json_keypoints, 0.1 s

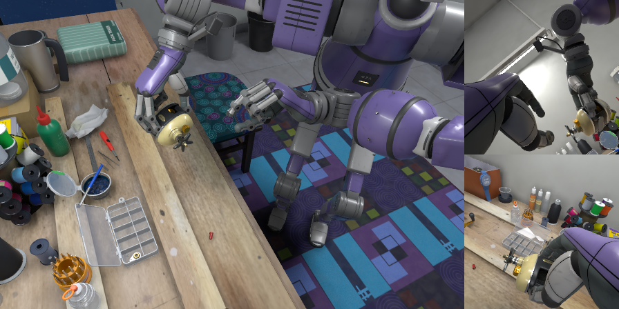R 430 -361 153, 13 32 -94, 82 -57 -8, 37, tips 19 26 122, 24 74 125, 5 82 126, -10 43 56. L 411 -236 191, 64 -66 -40, -19 37 -91, 14, tips 16 -26 124, 15 -68 125, 6 -43 74, -10 -40 66. Camera 821 -125 579, -63 -18 -75, -34 94 6
{"right": {"points": [414.0, -399.9, 265.3, 406.7, -345.2, 155.0, 453.2, -377.6, 150.5], "thumb": [18.9, 26.3, 122.5], "index": [24.0, 74.4, 125.0], "middle": [4.8, 82.0, 126.0], "ring": [-9.9, 43.0, 56.0]}, "left": {"points": [333.8, -157.6, 238.7, 407.5, -230.2, 175.6, 413.9, -242.7, 206.3], "thumb": [15.5, -26.5, 124.3], "index": [15.2, -67.6, 125.4], "middle": [6.1, -42.9, 73.7], "ring": [-9.9, -40.5, 65.8]}}

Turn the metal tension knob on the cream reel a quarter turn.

{"right": {"points": [388.1, -423.3, 242.2, 401.1, -385.3, 127.2, 433.9, -410.8, 130.0], "thumb": [20.8, 52.3, 114.5], "index": [21.9, 60.8, 122.6], "middle": [5.7, 59.0, 117.1], "ring": [-9.9, 42.6, 56.0]}, "left": {"points": [334.5, -181.3, 218.7, 394.4, -254.1, 142.7, 402.7, -269.5, 171.4], "thumb": [15.4, -26.7, 124.3], "index": [15.1, -67.0, 125.3], "middle": [5.7, -43.4, 73.6], "ring": [-10.5, -40.4, 66.2]}}
